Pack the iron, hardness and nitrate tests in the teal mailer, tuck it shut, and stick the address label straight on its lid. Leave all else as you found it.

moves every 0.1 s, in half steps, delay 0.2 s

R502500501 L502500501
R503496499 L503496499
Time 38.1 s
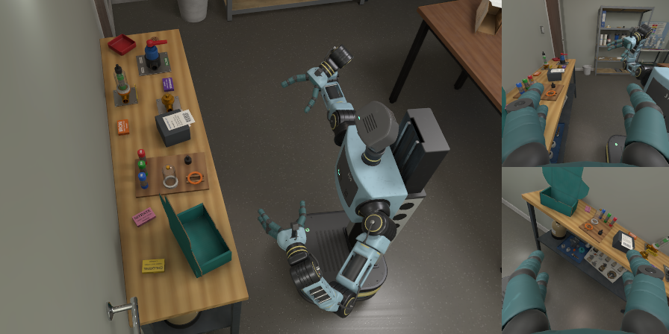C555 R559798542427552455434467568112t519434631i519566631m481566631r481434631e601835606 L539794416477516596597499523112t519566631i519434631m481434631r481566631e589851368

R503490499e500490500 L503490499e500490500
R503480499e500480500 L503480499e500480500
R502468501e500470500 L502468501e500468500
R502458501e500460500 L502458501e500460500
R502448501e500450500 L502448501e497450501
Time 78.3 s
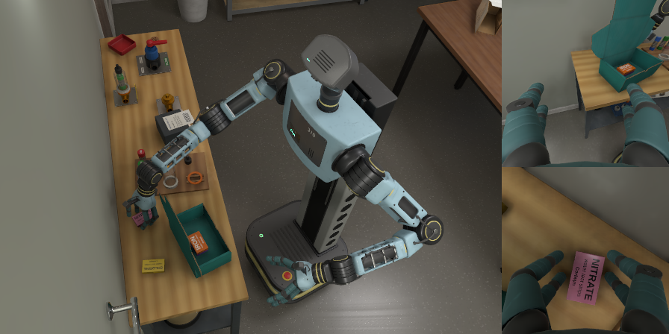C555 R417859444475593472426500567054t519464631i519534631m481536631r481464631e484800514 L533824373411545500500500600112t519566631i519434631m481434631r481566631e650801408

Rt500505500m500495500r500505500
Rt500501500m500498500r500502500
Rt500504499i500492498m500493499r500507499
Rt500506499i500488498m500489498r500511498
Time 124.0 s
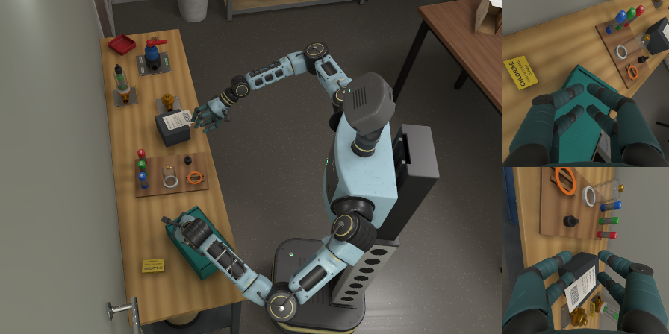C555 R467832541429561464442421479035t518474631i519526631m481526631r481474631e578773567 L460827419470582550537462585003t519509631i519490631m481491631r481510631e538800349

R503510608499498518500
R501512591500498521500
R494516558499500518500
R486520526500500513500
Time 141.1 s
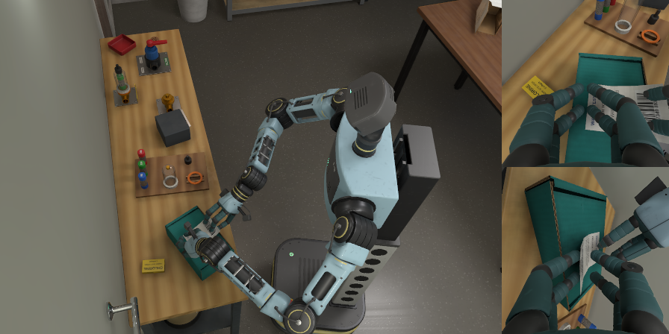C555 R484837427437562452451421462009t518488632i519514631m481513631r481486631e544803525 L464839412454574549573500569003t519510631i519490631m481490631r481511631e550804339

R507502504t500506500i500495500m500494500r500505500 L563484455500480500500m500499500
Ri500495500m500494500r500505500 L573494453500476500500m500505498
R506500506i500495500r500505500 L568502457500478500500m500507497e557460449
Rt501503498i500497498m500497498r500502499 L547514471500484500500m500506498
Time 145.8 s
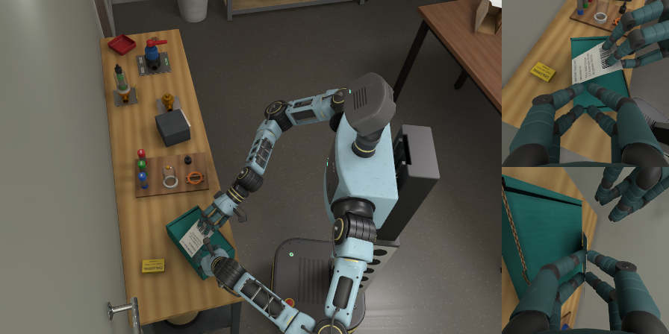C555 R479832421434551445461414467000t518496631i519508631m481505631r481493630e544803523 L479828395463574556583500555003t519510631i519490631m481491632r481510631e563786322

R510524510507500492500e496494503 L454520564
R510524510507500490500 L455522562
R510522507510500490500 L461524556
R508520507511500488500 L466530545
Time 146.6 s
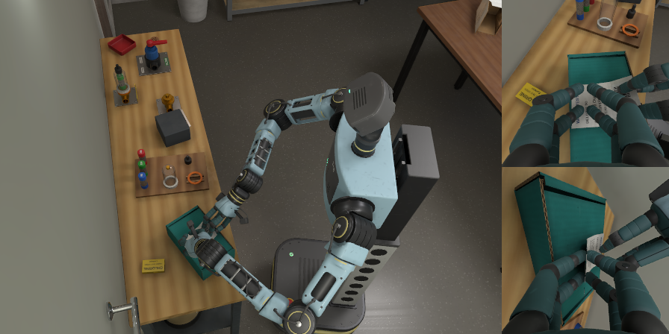C555 R482839423439561449453421461000t518496631i519508631m481505631r481493630e543802523 L466838413464574556584499555003t519510631i519490631m481491631r481510631e549801338

R498498499 L502510501
R498500499 Lm500499501
L502508501
R498500499
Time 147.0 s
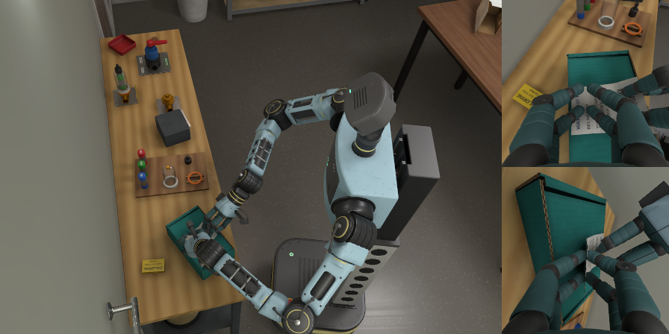C555 R482839423439561449453421460000t518496631i519508631m481505631r481493630e543802522 L466839413463574556583500555003t519510631i519490631m481491630r481510631e549802339

Lr500500501
Lm500498502
hold
Rt500505498i501492497m501493497r501505498
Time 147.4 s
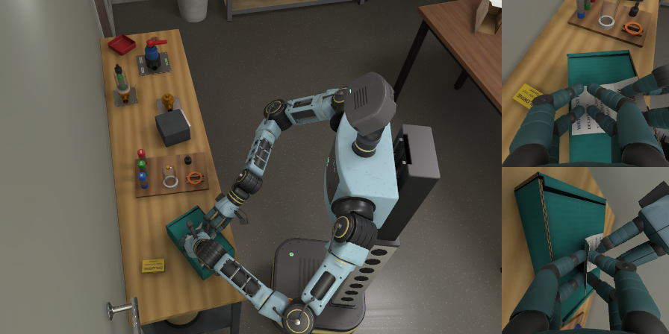C555 R481839423439561449453421460000t518495632i519508631m481505631r481493630e542802522 L466839413463574556583500555003t519510631i519490631m481491630r481510631e549802339

R497496496t500502499i500497499m500498499r500502499 L502510501
R496494495500498500500t500499500i500501500m500501500r500499500 L502512501m500497502
R496494495500492500500t500497500i500503500m500503500r500497500
R496494495500484500500t500495500i500505500m500505500r500495500
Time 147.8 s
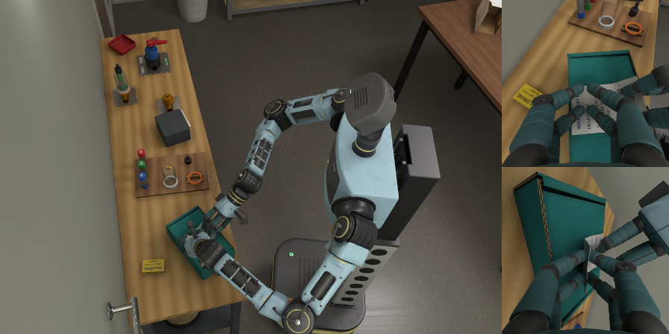C555 R481839423440561449453421460000t518494632i519509631m481507631r481493630e542801521 L466839413463574556583500555003t519510631i519490631m481492631r481510631e549802339

R497494496500476500500t500485499i500512499m500512499r500486500
R498492499500474500500t500485499i500508500m500510500r500484501 Lm500496502
R502494501500474500500t500488498r500484501 Lm500496503
R505496503501476498500i500501500r500487501 Lm500495503
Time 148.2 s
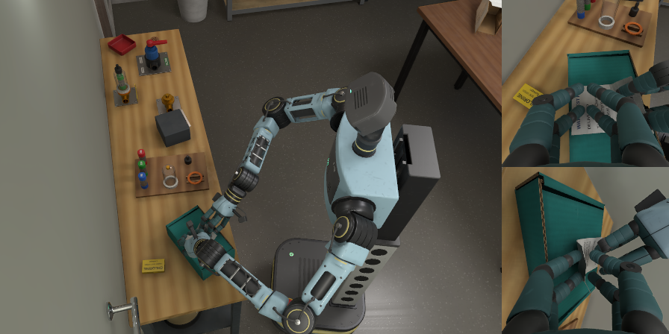C555 R480838422446561443458421455019t518482631i519517631m481515631r481484629e540798523 L466839413463574556583500555003t519510631i519490631m481492630r481510631e549802339

R509498505499482497500t501498499i500499500m500498500r500493502
R510496507498488499500t501506499i500494498m500493498r500507499
R510498510t500508500r500509499 Lm500494503
R514498512500498500500i500494498m500494498r500509499 Lm500493503r500499500
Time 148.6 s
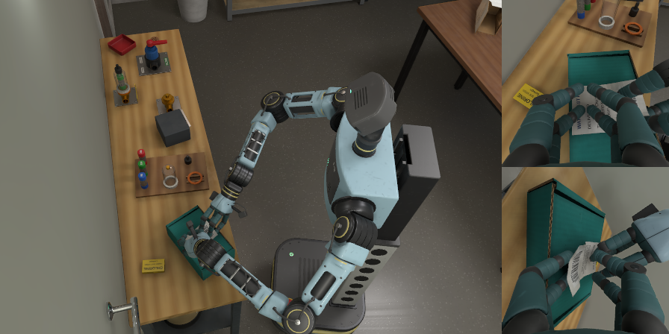C555 R482837422453561436464421450020t519479630i519515630m481514630r481478630e539794526 L466839413463574556583500555003t519510631i519490631m481493631r481510631e549802339

R515498515500504500500t500504500i500496499m500496499r500506499
R518496517500508500500t500503499i500496499m500496499r500505498 Lm500492503r500499499
R520494518500514500500t500503499r500505498 Lm500491503
R519494519503516499500t500497501i500507502m500509502r500498500 Lm500490503r500498499
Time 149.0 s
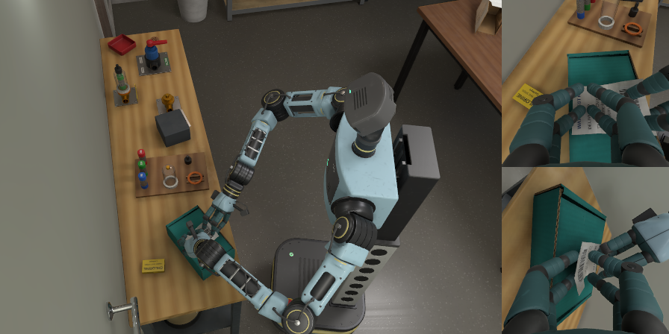C555 R483837423453561436464421451010t519485630i519511629m481509629r481484631e540795528 L466839413463574556583500555003t519510631i519490631m481494630r481511631e549802339

Lm500489504
R508494511500508500500r500496501 Lm500488504
R502498505m500504501 Lm500488504
R501498503500502500500r500499500 Lm500487504r500500501
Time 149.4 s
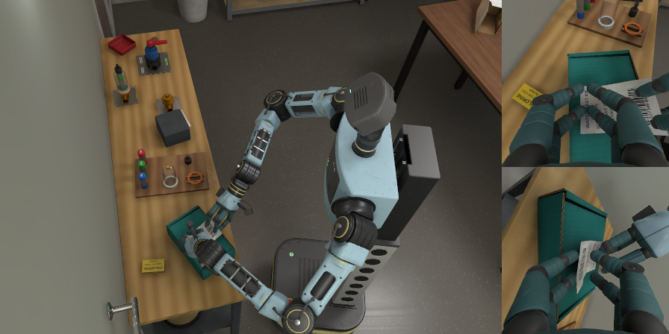C555 R486837426449562440460421453018t519482631i519516631m481517631r481482631e542797529 L466839413463574556583500555003t519510631i519490631m481493630r481509630e549802339

R501498503
Rr500500499 Lm500486504
R499500502500502500500
R496502498500506500500r500501499 Lm500486505r500501501
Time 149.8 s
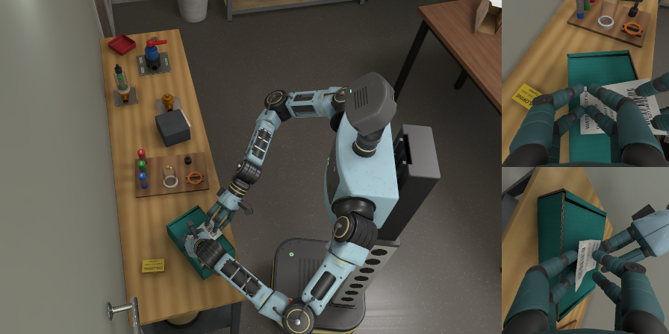C555 R486836426449561440460421453019t519482631i519517631m481518631r481481632e543797529 L466839413463574556583500555003t519510631i519490631m481492630r481508631e549802339

R493506496500514500500
R496506495500526500500e503522477 Lr500502501
R498504499500536500500r500501500
R504502502500544500500 Lm500486504r500503501
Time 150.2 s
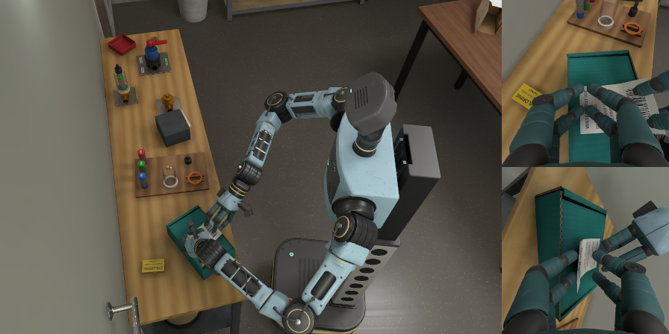C555 R485837426445562444457421456019t519482631i519517631m481518631r481481631e543799527 L466839413463574556583500555003t519510631i519490631m481491631r481508631e549802339

R506500506500542500500
R508498507500520500500
R507498508500492500500 Lr500503501
R508498507500470500500 Lm500486505r500504502
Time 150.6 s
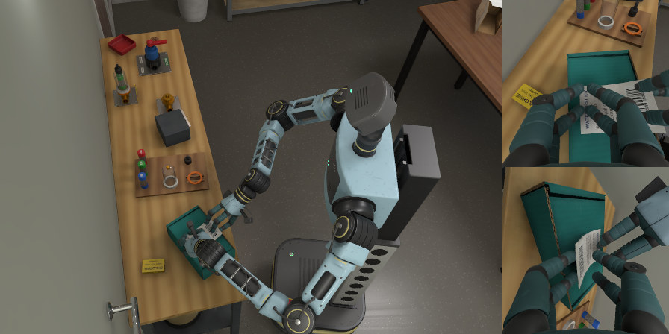C555 R486837426434562458448421467019t519482631i519518631m481518631r481482631e545804522 L466839413463574556583500555003t519510631i519490631m481491631r481508631e549802339

R505498507500460500500 Lm500485505
R506498506500456500500
R506498506500456500500 Lr500505502
R504498505500470500500
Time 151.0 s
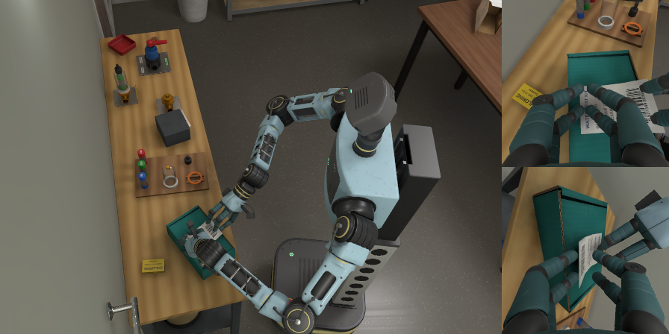C555 R487837427444562445456421457019t519482631i519518631m481518631r481482631e544800529 L466839413463574556583500555003t519510631i519490631m481491631r481508631e549802339

R500498504500484500500
Lm500484505
Lr500506502
hold
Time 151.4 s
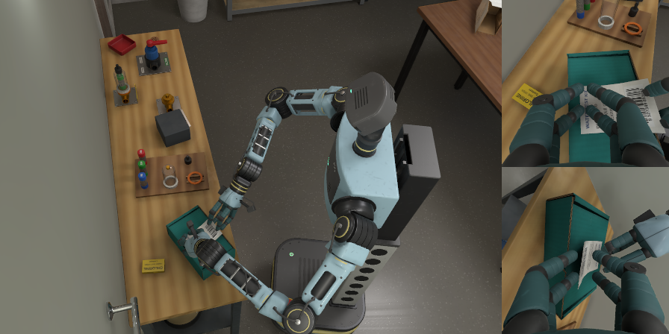C555 R488837428452562438462421451019t519482631i519518631m481518631r481482631e543796532 L466839413463574556583500555003t519510631i519490631m481491631r481508631e549802339

hold
L500512500r500506502
R498500499 Lm500483505
R496500498 Lr500506502
hold
Lr500506502
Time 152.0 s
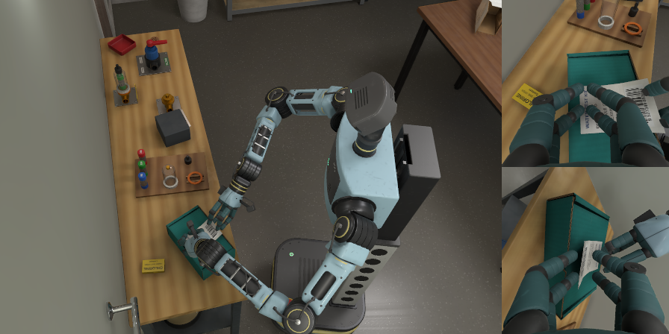C555 R488837427452562438462421451019t519482631i519518631m481518631r481482631e543795532 L466839413463574556583500555003t519510631i519490631m481491631r481509631e549802339

hold
R500500500
Lm500483505r500506501
R499500497500506500500
R497502496500518500500 Lm500482505
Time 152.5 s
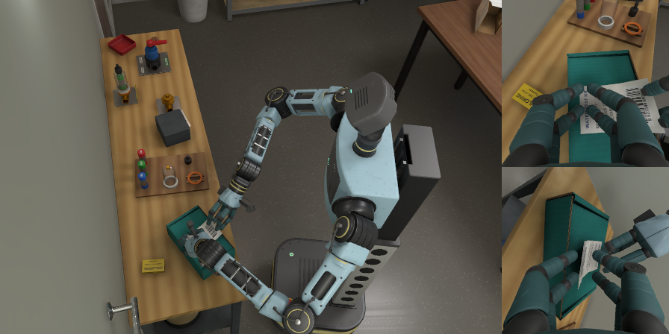C555 R487837427452562438462421451019t519482631i519518631m481518631r481482631e543795532 L466839413463574556583500555003t519510631i519490631m481491631r481510631e549802339

R496502495500528500500
R494502494500532500500e506530472
R492500493500532500500e504526471
R494500494499526502500e503520474 Lr500502501
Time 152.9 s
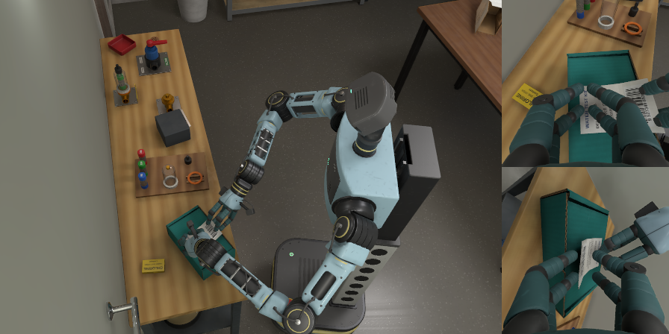C555 R486837427444562445456421456019t519482631i519518631m481518631r481482631e544800528 L466839413463574556583500555003t519510631i519490631m481491631r481512631e549802339

R495500497499518502500 Lr500501501
hold
R498500499500504500500 Lm500482505r500500501
hold
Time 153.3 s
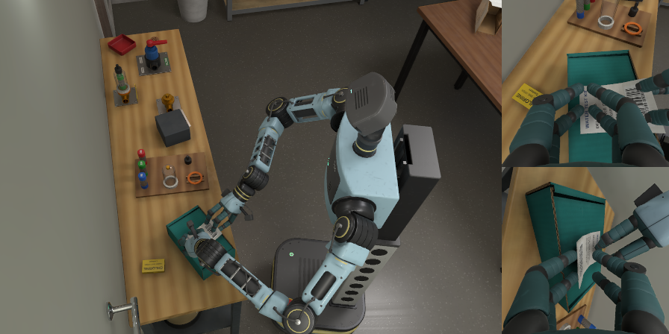C555 R485837426437561452452421463019t519482631i519518631m481518631r481482631e544802525 L466839413463574556583500555003t519510631i519490631m481491631r481512631e549802339

Lr500500501
hold
R500502500t500504500i500496500m500495500r500505500 Lr500499500
R502504501
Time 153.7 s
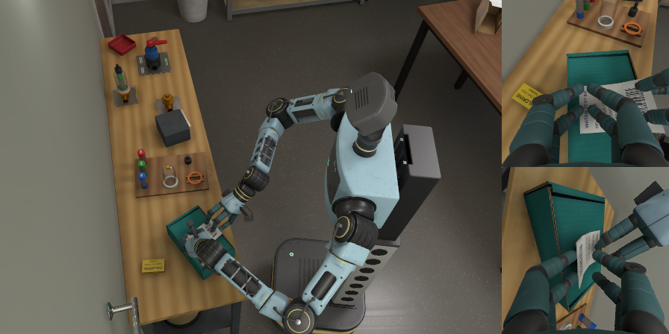C555 R485837426437561453451421463019t519482631i519518631m481518631r481482631e544802525 L467839413463574556583500555003t519510631i519490631m481490631r481511632e549802339

Rt500504500i500495500m500495500 L503504495500498500500
R503504504t500504500i500495500m500495500r500505500 L512490486500492500500m500483504r500499500
R503504504t500504500i500496500m500495500r500505500 L526484473500482500500r500499500
R505504503t500504500i500495500m500495500 L544484460500470500500
